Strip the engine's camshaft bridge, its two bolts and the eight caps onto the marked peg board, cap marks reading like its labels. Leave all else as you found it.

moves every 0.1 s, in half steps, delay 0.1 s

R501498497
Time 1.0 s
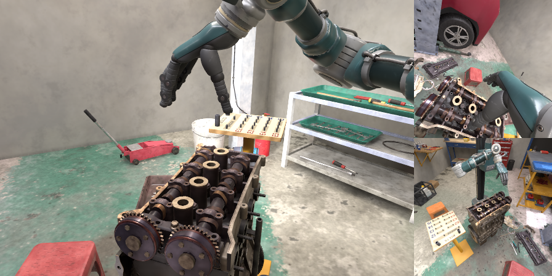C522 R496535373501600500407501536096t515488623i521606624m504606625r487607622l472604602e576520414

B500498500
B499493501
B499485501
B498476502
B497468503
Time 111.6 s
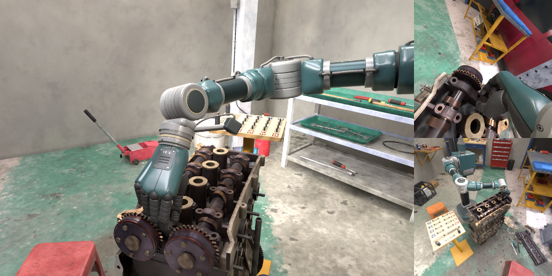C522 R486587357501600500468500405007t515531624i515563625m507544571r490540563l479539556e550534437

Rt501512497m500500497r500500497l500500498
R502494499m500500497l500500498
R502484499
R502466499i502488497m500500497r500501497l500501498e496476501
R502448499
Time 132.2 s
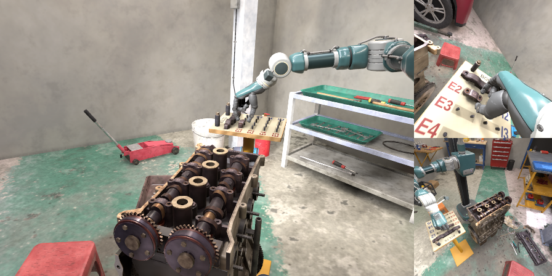C522 R535582502497600495406499534014t515526624i515567626m507543574r490541565l478539559e640523486

R487450446500478500500e495490503
R477460412502468499500e483490504
R469472383502458499500e473494506
R468484372503452501500e466500506
R468490372501446502500e457500505
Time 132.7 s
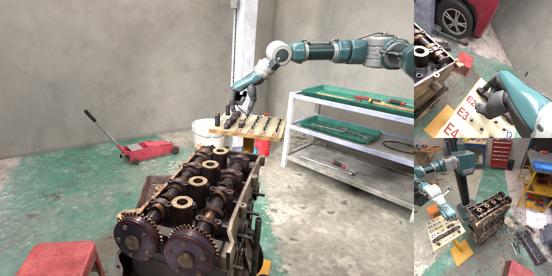C522 R530572482499600496400499508014t515526624i515567626m507543574r490540566l478539559e638521486

R470494373501444502500e447500504
R471498375500444500500e439500503
R470498378502442499500e431502501
R470498378503442501500e421500498
R471498379503442501500e417500491
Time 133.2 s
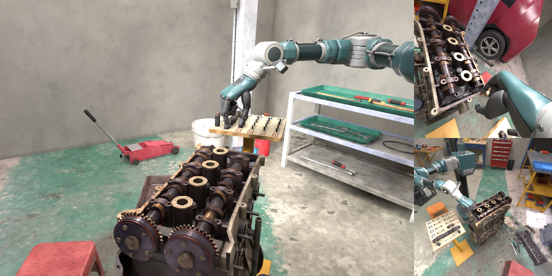C522 R521571450500600497409499459014t515526624i515567626m507543574r490540566l478539559e623521487

R470498378501444502500e411502486
R469498376501444502500e402506477
R470500373500444500500e398506470
R468502372502446499500
R470506373503452501500
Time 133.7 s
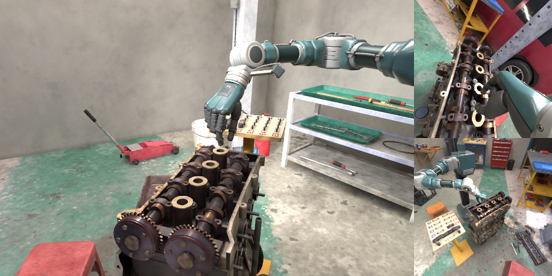C522 R513571419501600498441499419014t515526624i515567626m507543574r490540566l478539559e598521482

R471514375501456502500
R475524389501466502500e414516445
R480534410500480500500e433514451
R486536440501490502500
R493534468
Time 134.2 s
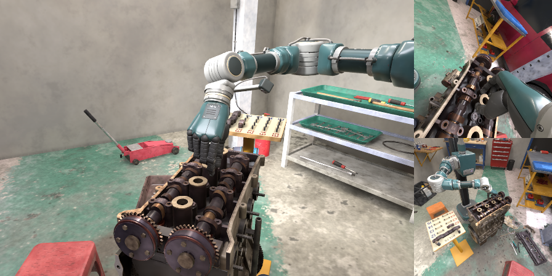C522 R506577391501600500467500405014t515526624i515567626m507543574r490540566l478539559e574524468

R499524488
hold
hold
hold
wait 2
R500510500
